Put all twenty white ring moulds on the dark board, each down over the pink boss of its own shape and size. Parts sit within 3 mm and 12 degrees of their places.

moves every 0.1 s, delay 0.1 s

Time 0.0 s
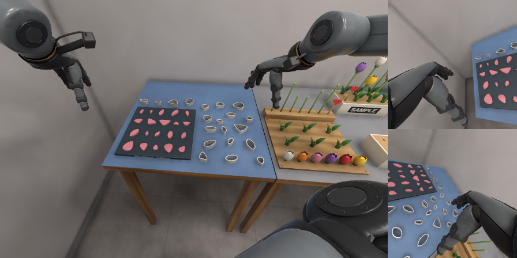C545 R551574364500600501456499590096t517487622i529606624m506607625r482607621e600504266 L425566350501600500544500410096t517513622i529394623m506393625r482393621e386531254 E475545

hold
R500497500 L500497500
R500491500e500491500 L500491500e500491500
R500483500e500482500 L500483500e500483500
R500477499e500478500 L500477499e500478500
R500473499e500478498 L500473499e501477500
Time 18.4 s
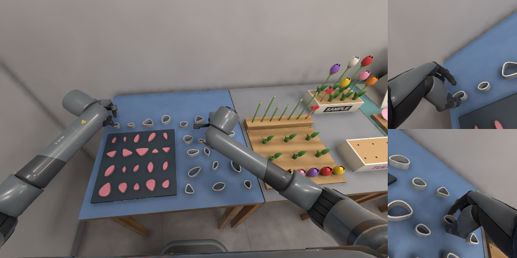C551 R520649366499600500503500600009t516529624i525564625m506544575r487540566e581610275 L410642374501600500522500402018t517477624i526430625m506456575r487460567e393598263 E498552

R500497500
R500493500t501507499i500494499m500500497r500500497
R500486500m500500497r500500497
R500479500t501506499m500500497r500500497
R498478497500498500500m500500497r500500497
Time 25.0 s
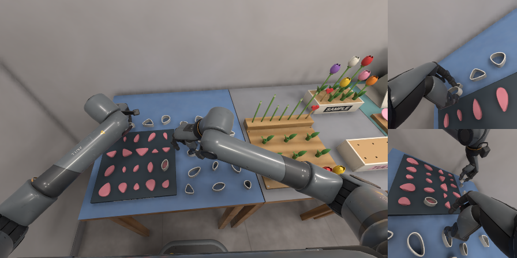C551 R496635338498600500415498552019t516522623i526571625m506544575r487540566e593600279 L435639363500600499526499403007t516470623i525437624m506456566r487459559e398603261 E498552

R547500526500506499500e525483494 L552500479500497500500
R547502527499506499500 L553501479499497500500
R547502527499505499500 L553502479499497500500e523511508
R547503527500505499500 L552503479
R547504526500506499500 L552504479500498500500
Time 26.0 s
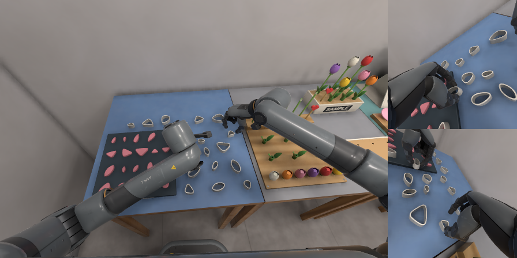C551 R541640364500600499426500567019t516522623i526571625m506544575r487540566e608587274 L485643343500600499534499406007t516470623i525437624m506456566r487459559e424615266 E498552

R502504502 L503504498t502494499m500500499r500499499
Le498499502
R500501500 L500502500
L500501500500499500500
hold
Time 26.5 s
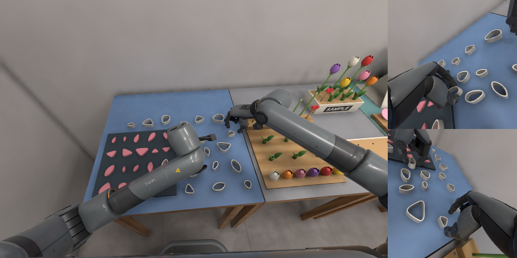C551 R542641364500600499426501568019t516522623i526571625m506544575r487540566e608587274 L487644342500600498534499406007t517470624i525437624m506456565r487458558e425615267 E498552

L499500500
hold
hold
hold
R499507500501500500500 L501501500500495501500
R498513500 L501503499500491502500
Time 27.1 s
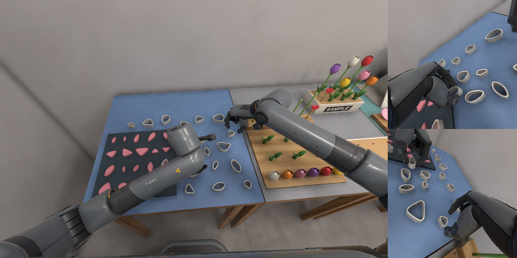C551 R542641365500600499426500568019t516522623i526571625m506544575r487540566e608588274 L487644342500600498536499407007t517470624i525437624m506456565r487458558e426616267 E498552

R498516499 L501505500
R500514499 L500507500500498501500
R500510500 L500507500
R499506500 L500506500
L500505500
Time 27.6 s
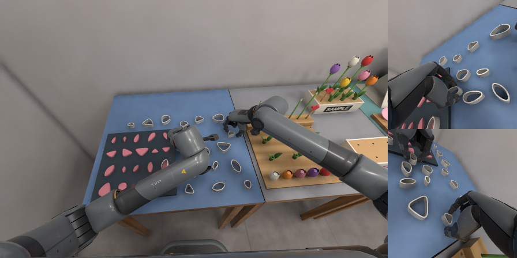C551 R541648365500600500426500568019t516522623i526571625m506544575r487540566e607590274 L487647342498600498543499410007t517470624i525437624m506456565r487458558e428616267 E498552

R500501500 L500504499
hold
hold
Lt502493498
hold
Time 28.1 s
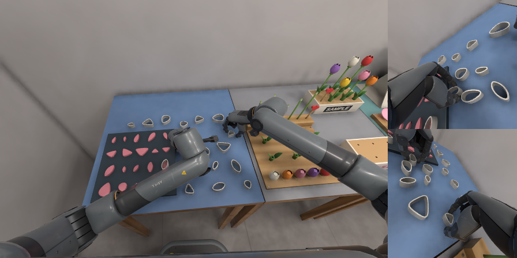C551 R541648365500600500426500568019t516522623i526571625m506544575r487540566e606590274 L487649342498600498543499410007t517470624i525437624m506456565r487458558e428616266 E498552

Rt501503500i500497500 Lt502495499i500504499
Rt500505500i499495500 Lt501499500i500502500
Lt500501500i500500499
Rt500504500i500495500 Lt499502500i500499500
Rt500504500i499495500 Lt499502500i500498500
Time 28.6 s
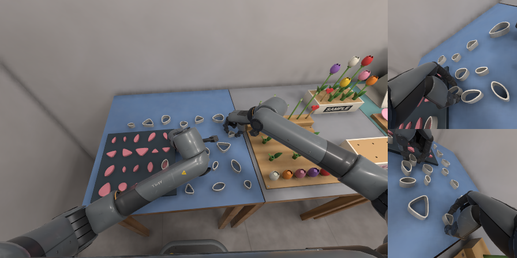C551 R541648365500600500426500568012t517526623i525566625m506544575r487540566e606590274 L487648342498600498543499410009t517471624i525436624m506456565r487458558e428616266 E498552

Rt501500500i500499500 Lt500502500i500498500
Rt501504499i500496498m500500499r500500499 Lt500507500i500495500m500500502r500501501
Rt501506499i500494498m500500497r500500497 Lt500509500i501493500m500500505r500501504
Rt500507498i499493498 Lt500507500m500500506r500502506
Rm500500497r500500497 Lm500500506r500501506
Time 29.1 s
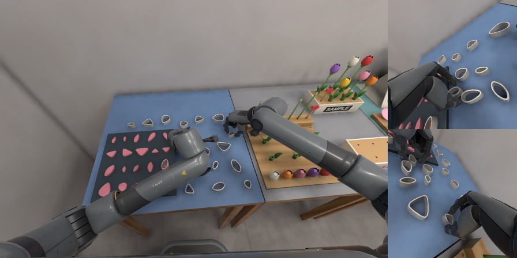C551 R541648365500600500426500568010t516527623i525564625m506544572r487541564e606590274 L487648342498600498543499410021t517479624i526428625m506456570r487459562e428616266 E498552

Rm500500497r500500497 Lm500500505r500501505
Rt502506499m500500497
R500499500m500500497r500500497
R500495500 L500496500
R500489500m500500497r500501498 L499490501
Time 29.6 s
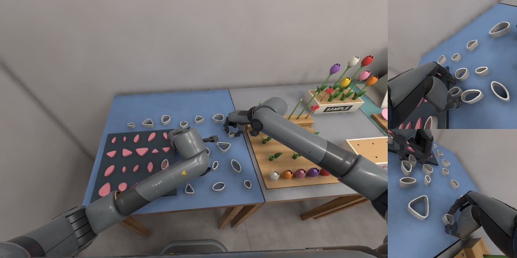C551 R541648365500600500426500568010t516527623i525564625m506544568r487541560e607590274 L487648342498600498543499410022t517481624i526427625m506456574r487460566e428616266 E498552

R500481500 L500483500
R498477499 L498478500
R489481497 L489478501501502500500
R477488493500501500500 L478481502501505500500e479495499
R461491489500502500500 L463482503500508499500e467492493
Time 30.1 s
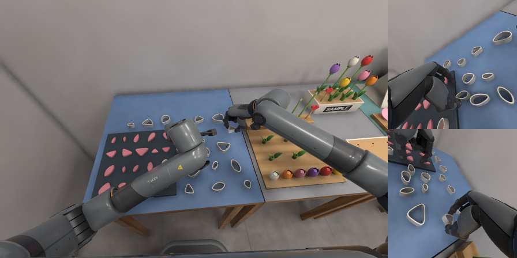C551 R538639364500600500426500568010t516527623i525564625m506544566r487542559e607588275 L483639343498600499541500409022t517481624i526427625m506456574r487460566e427616268 E498552

R450493486500503500500 L452481504500510499500e460490487
R446494485500504500500 L448481505500511499500e458488483
R446496484500504500500 L448483505500511500500e460486481
R446497484500503500500 L448485505500511500500e461483479
R446498484501503500500 L449487505501511500500
